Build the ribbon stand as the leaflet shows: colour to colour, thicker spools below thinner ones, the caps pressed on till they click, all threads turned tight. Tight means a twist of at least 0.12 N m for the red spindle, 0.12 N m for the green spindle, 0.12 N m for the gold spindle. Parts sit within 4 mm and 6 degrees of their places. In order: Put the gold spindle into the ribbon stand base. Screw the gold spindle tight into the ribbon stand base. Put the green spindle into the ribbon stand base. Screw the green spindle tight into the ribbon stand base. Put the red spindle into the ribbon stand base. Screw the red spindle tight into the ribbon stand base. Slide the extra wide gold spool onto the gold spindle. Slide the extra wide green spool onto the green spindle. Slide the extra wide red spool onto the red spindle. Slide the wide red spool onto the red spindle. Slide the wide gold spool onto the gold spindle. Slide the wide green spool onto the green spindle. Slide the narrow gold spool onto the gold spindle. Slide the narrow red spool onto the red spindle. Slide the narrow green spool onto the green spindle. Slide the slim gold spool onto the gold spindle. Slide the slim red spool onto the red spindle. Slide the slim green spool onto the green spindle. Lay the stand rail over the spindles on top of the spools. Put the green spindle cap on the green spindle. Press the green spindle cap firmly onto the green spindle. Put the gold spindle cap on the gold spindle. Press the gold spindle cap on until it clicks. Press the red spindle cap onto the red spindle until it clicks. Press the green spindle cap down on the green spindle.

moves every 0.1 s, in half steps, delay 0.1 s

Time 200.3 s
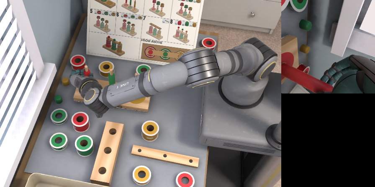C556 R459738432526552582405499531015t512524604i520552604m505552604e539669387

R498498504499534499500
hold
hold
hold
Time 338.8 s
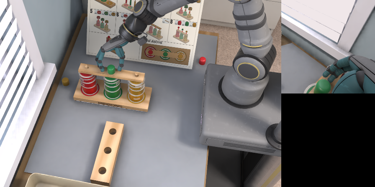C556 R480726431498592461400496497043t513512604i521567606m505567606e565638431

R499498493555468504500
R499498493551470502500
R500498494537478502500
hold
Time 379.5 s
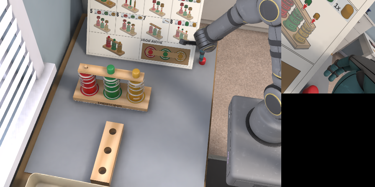C556 R566755472500600500548500588048t513509604i520569605m505570605e587643417

hold
hold
R497516500499500501500t500504500i500497500m500497500e501508516
R497532500t500509500i500492500m500492500
R497542500t500513500i500488500m500488500
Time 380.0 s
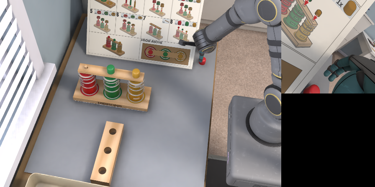C556 R566756472500600500548500588048t513509604i520569605m505569605e587644417

R500540500t500511500i500488500m500488500
R500530500t500510500i500490500m500490500
R500520500t500504500i500496500m500495500
Rt500498500i500501500m501500500
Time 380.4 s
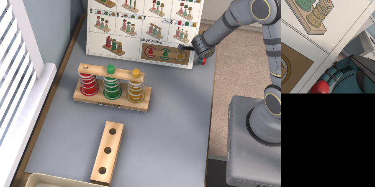C556 R566763472500600499548501588022t513522604i520556605m505555606e584648422

Rt500503499i500498499m500499499
Rt501509498i499496499m500496498
Rt501508498m500496498
Rt501508498i499495499m500495499
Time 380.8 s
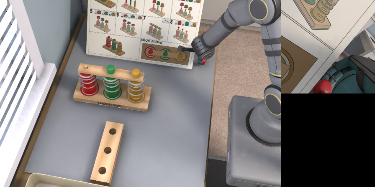C556 R566764472500600499548501588021t513522604i520556605m505555605e584648422

hold
hold
R499496501
R499480501500496500500
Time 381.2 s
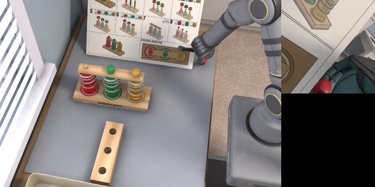C556 R566764472500600499548501588020t513522604i520555605m505554605e584648422

R499456499500492500500
R497426497500482500500
R493404493500474500500
R489388485500466500500
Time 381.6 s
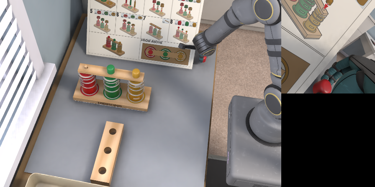C556 R565756472500600499543501590020t513522604i520555605m505554605e588642415

R483380478500462500500t500510498i500495499
R473376468500458500500t500511498i500494499m500495498
R464376457500456500500t500512497m500494498
R446380444500452500500i499493498
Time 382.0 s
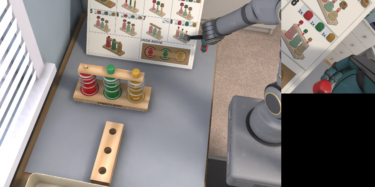C556 R562736468500600500522500597020t513522604i520555605m505554605e598634397

R432386432500450500500t501513497i499492498m500493498
R411398421499450499500
R399412417499450499500
R382432416497448500500
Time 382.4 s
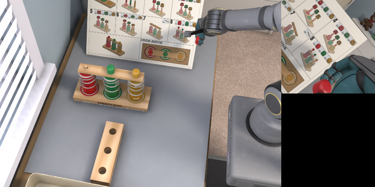C556 R551718457500600501495499600019t513522604i521554605m506554606e604632381

R372448417497448500500
R363464422497448500500
R356476429499448501500
R351488439499448501500t502514496
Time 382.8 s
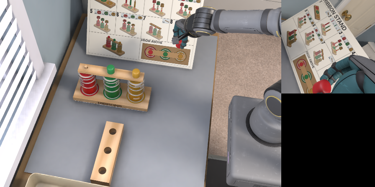C556 R531709443501600500466500594019t513522604i521554605m506553606e603632383

R348498447499448501500
R343508457499448501500
R342514464499450501500
R342522477499450501500e406540590
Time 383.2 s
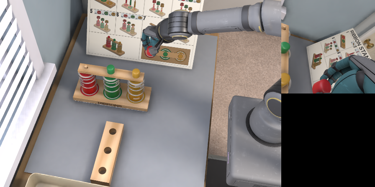C556 R506708434501600500440501580019t514522604i521554605m506553606e592634394

R345526485500450503500
R353532497500452503500
R360534504500454503500
R369538512500458503500
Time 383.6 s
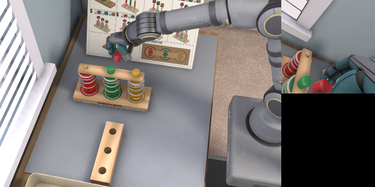C556 R481712431501600500420501560019t514522604i521554605m506553606e575644407

R380542518500460503500
R406546519500468503500
R434544517501476501500
R464532514501486501500
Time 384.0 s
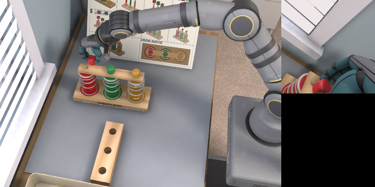C556 R462719433501600500409501541019t514522604i521554605m506553606e563658415

hold
R494506503t501510497i498495498m499496498
hold
hold
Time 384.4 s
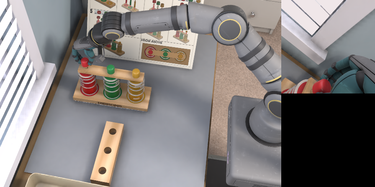C556 R459721434500600500407500537020t514522604i520554605m505553605e561661416

Rt501510498
hold
hold
R500506503496500498500
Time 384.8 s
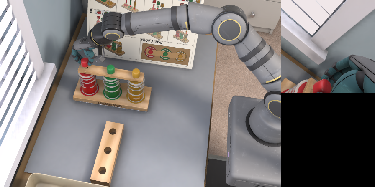C556 R459722434500600500407500537020t514522604i520554605m505553605e561661416

R500512503494500497500
R500518503494500497500
R499518501
R500518500
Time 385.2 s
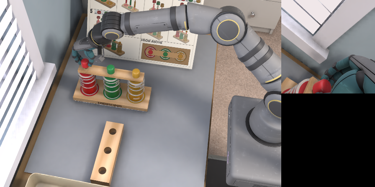C556 R459723434501600498407502537020t514522604i520554605m505553605e560662417

R500518500
hold
Rt499510497i500495499
hold
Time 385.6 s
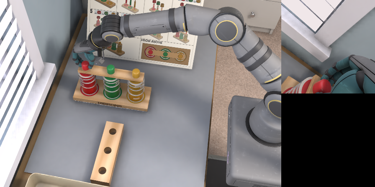C556 R459726434502600498407502537020t514522604i520554605m505553605e560663417

hold
Rt500515496i499492498m500494498
R500502500t501521494i498489497m500491497
hold
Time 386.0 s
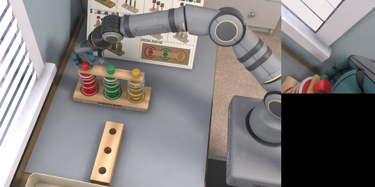C556 R459726434501600498407502537019t513522604i520554605m505553605e560663417

Rt502521493
R500506503t503523492i498488496m500489496
R500512503t503526490i498486495m500488495
R499516501t503528488i498485494m500486494
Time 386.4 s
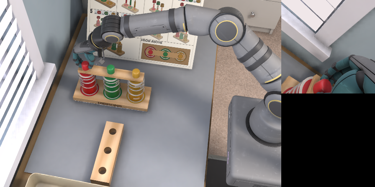C556 R459726434501600498407502537018t513523604i520554605m505553605e560663417

R500520500m499487494
R500520500
Ri497486495
R501510501
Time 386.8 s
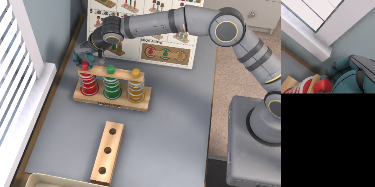C556 R459727434501600498407501537017t513523604i521553605m505553605e559664417

R501504501
R501498501
R500494500
hold
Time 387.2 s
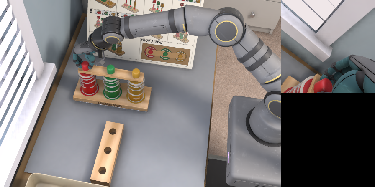C556 R459727434501600498407502537017t513524604i521553605m504553605e560663417

R500494500
Rt503521492i497489496m500491496
hold
Rt503524491i497487496m500489496
Rt504527489i497486495m500488495
R501496501t502514496i499493498m500494498
R501498501t500499500i501500500m500500499
R501500501i501501500m500501500
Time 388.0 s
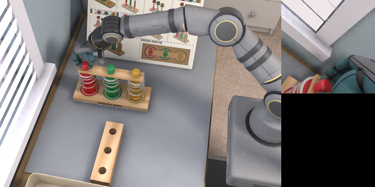C556 R459727434501600498407502536018t513523604i520554605m504553605e560663417

Rt500499500i500502500m500502500
R500492500t500499500i499502500m500502500
R500478500t500498500i499503500m500503500
R500464500t500492500i500509500m500509500
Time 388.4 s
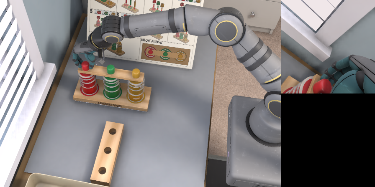C556 R459726434501600498407502537023t513520604i520556605m504555605e560663417

R500456500i500508500m501509500e506496503
R514462498500496500500t500495500
R541474495500488500500
R567486490501480501500
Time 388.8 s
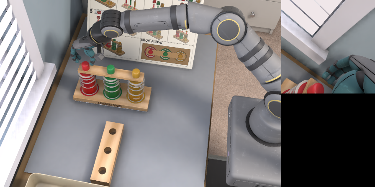C556 R460720434501600498407502536038t513514604i520564605m505564605e563660418

R581492485501476501500
R586496484503476500500t500501500
R586498484503476500500
R571506486503480500500
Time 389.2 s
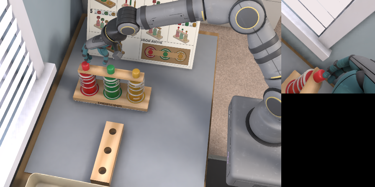C556 R473719432500600500403500523039t513514604i520565605m505564605e575651419

R544520492500486500500
R520532495
R506536500
R501532501
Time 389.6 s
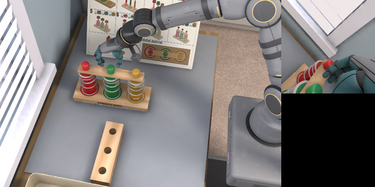C556 R480722431500600500401500516038t513514604i520565605m505565605e579649420

R501526501
R500518500
hold
hold
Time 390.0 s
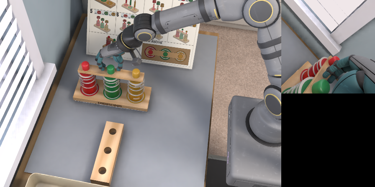C556 R480726431500600500401500516038t513514604i520565605m505565605e578650421

hold
hold
R499500501t500505500i500495500m500495500
R499502501500502500500
Ri500495500
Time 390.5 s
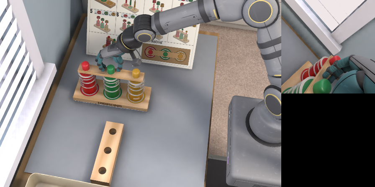C556 R480726431500600500401500516034t513516604i520563605m505562605e578650421

Rt500504500i500495500m500495500
R499500499t500504500i500495500m500495500
Ri500495500
Rt500504500i500495500m500495500
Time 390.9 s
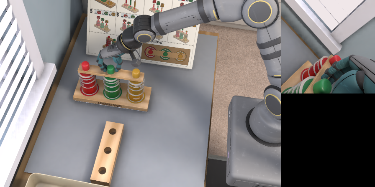C556 R480727431500600500401500517023t513521604i520556605m505556605e578650420

Rt500499500i500494500m500495500
Ri500499500m500498500
Rt501511497i499495498m500496498
R501496499500504500500t502524493i498490496m500492496
R501492499500508500500t503531488i497486495m500488494
R500490500501518501500
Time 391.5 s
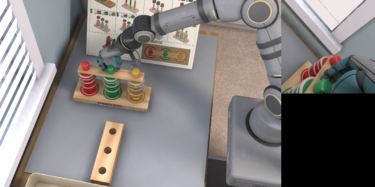C556 R480727431500600500401500517019t513522604i520554605m505553605e578650420

R500490500501526501500i497484494m499486493
R500490500501534501500
R500488500500534500500
R500488503500526500500
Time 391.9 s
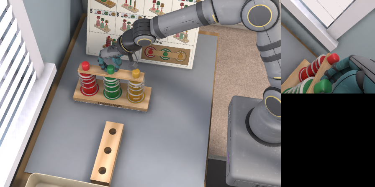C556 R480727430500600500405500532018t510523604i519553605m505554605e576647413

hold
Rt507528488
hold
hold
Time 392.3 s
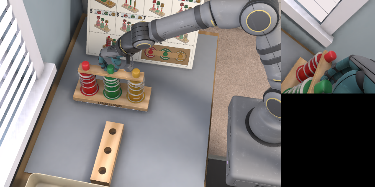C556 R480726431500600500408500540018t510523604i519553605m505554605e575646411

hold
R500494500t504515496i499492498m500493497
R500498500t499500500i500499500m500500501
R500500500t499499500i500501500m500501500
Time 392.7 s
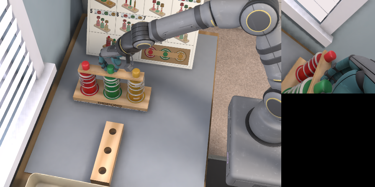C556 R480726431500600500408500540018t511523604i520553605m505554605e575646411

R501498501t499499500i500502500m500502500
R503490500t500500499i500502499m500503499
R503478500t500499500i500503500m500503500
R503468500t501495500i500506500m500506500
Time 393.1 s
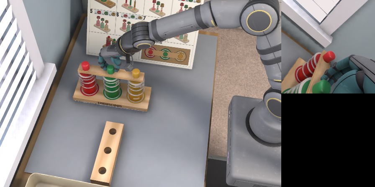C556 R480725431500600500408500540024t510520604i520556605m505556605e576646411

R501462501t502496500
R501470501
R500480500t501500500
R499490501t501501500m501501500
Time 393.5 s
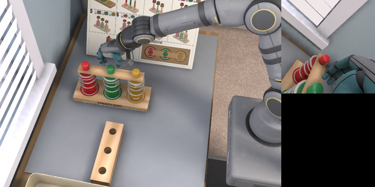C556 R480720431500600500408500540033t512516604i520561606m505561605e577644410

hold
hold
hold
R500504500t500505500i500494500m500495500
R500508497
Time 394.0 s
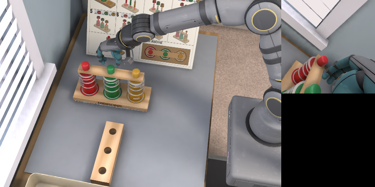C556 R480719431500600500408500540032t513517604i520561606m506562605e577644411

Rt500505500i500494500m500495500
R499504499500498503500t500504500i500494500m500495500
Rt500504500i500494500m500495500
Rt500504500i500494500m500495500
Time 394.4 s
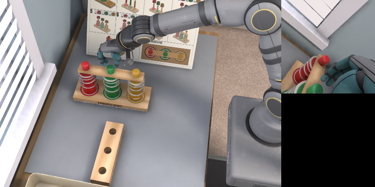C556 R480720431499600500408499539019t513523605i520554606m506556605e577644411

R500500500500500500500t500504500i500493500m500495500
Rt500504500i500493500m500495500
Rt500505500i500493500m500495500
Rt500505500i500494499m500494500
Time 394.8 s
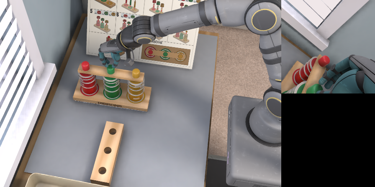C556 R480720430499600500408499539010t513527605i520547606m506550605e577644410

Rt500505500m500494500
Rt500505500m500494500
Rt500505500
Rt500503500m500499499
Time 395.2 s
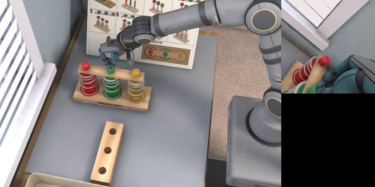C556 R480720430499600500408499539000t513532605i520541605m506544606e577644410

Rt501508497i499496499m499496498
Rt502517493i497492497m499492495
Rt501511496i498495498m499494498
Rt500502499i499498499m500499499
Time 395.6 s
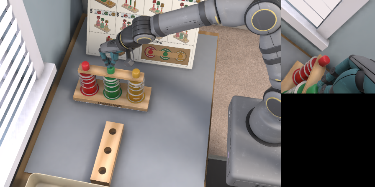C556 R480720430499600500408499539000t513536604i520541605m506541605e577644410

hold
R500502500
R500504500
R500510500e498504507
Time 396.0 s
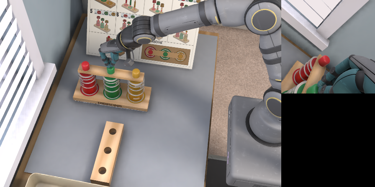C556 R480720430499600500408499539000t513535604i520541605m506541605e577644410

R501516501
R500520503
R501522501t501508498i499496499m499496499
R500526503t502518492i497491496m499492496
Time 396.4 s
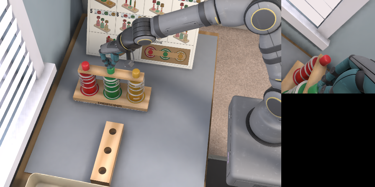C556 R480721430498600500408498539000t513535604i520541605m506541604e577645411

Rt504527485i496486493m498487492
R499526501
Ri496486493m498490493
hold
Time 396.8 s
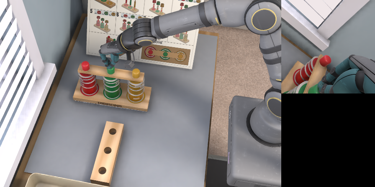C556 R480722430498600500408498539000t513537603i519541605m505538603e577645411

hold
R503530503
R504534504
R504540504
R504544504
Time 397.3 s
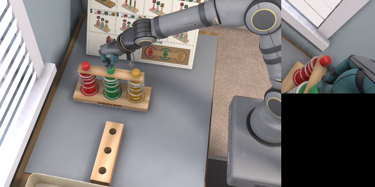C556 R480722430497600500408497539000t513538603i520540605m505539603e577645411

R504548504
R505550506
hold
hold
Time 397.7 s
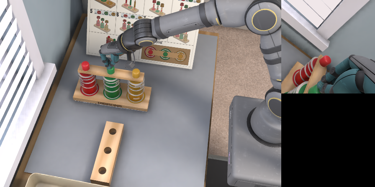C556 R480722430496600500408497539000t513538603i520540605m505539603e576645411

R494504503500500500500
hold
hold
Rt504524487
